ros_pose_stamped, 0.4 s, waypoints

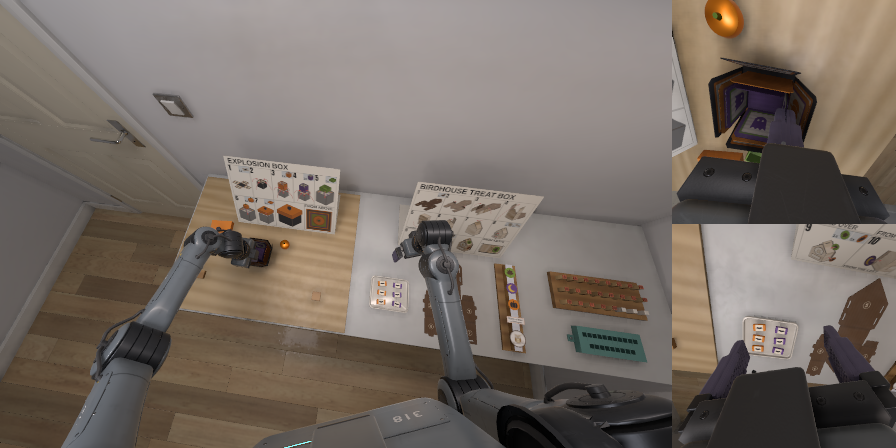R 359 -293 202, 0 0 -100, 0 -100 0, 94. L 487 254 83, 3 -1 -100, -93 36 -3, 0. Base. Camera 215 -11 990, 36 -7 -93, -20 -98 0
right_pose: {position: {x: 0.3589, y: -0.2933, z: 0.2018}, orientation: {x: 1.000, y: 0.000, z: 0.000, w: 0.000}}
right_gripper: {position: 0.0940}
left_pose: {position: {x: 0.4868, y: 0.2540, z: 0.0825}, orientation: {x: -0.567, y: 0.824, z: -0.014, w: 0.008}}
left_gripper: {position: 0.0000}
base: {forward: 0.0000, left: 0.0000, turn_left: 0.000}

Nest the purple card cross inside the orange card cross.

right_pose: {position: {x: 0.3586, y: -0.2932, z: 0.2017}, orientation: {x: 1.000, y: 0.000, z: 0.000, w: 0.000}}
left_pose: {position: {x: 0.4862, y: 0.2545, z: 0.0820}, orientation: {x: -0.567, y: 0.823, z: -0.014, w: 0.008}}
left_gripper: {position: 0.0080}
